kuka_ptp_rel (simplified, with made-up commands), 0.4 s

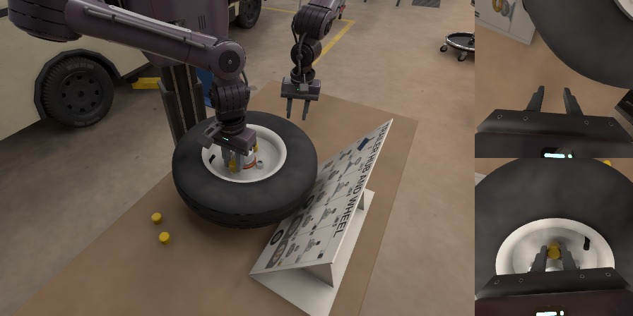R joints 106 13 -117 96 -65 12 51, 458 -23 161, 0 0 -100, -85 -53 -1, 26. L joints 114 66 -130 131 -70 -4 -69, 344 260 146, 0 -1 -100, -65 -76 0, 38. Torso joints 784. Base. Camera 899 -212 664, -64 29 -71, 45 89 -4

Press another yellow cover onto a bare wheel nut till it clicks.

R: PTP_REL {A1 -1.29, A2 -0.27, A3 -0.67, A4 -0.66, A5 0.79, A6 -1.05, A7 -0.33}
R: GRIP(16.3)
L: PTP_REL {A1 -0.02, A2 -0.08, A3 0.02, A4 -0.02, A5 0.00, A6 0.02, A7 0.07}
